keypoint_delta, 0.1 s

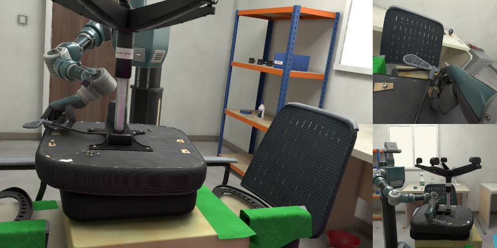R -386 322 1178, -12 95 -30, -99 -9 10, 4, tips 16 33 106, 20 60 108, 6 44 69, -10 41 62, -22 40 56. Camera 1144, 2 21 98, 99 -11 0

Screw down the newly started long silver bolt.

R499500500496499501505500500t492502500i508497500m500500502r500499501l501499502
